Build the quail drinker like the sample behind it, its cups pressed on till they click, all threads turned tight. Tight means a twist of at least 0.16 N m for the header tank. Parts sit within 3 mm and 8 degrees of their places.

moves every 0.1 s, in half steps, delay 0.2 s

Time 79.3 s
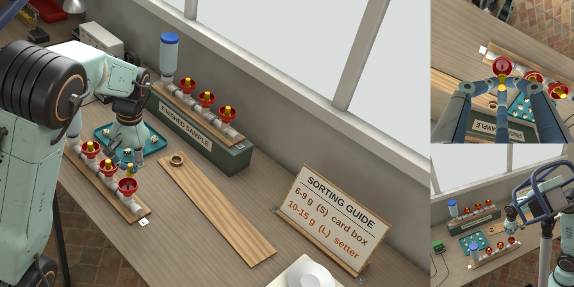C540 R467696454500600500439500579012t500485646i511506646m488507646e446591380

R497512491
R493522482
R493524484
R495524493
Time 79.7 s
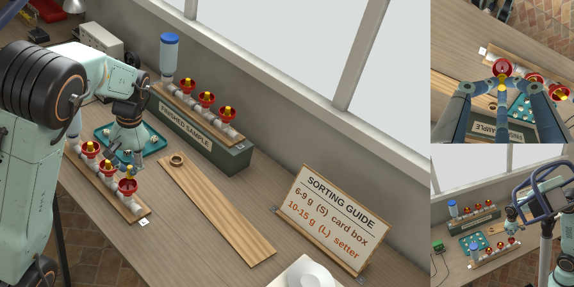C540 R466697452500600500439500579012t500485646i511506646m488507646e446591380

R500526498
R500528500
R500526500
R500522500
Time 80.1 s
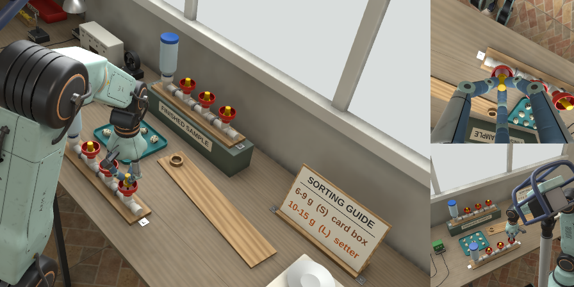C540 R466703451500600500439500579012t500485646i511506646m488507646e447591381

R500514500
hold
hold
hold
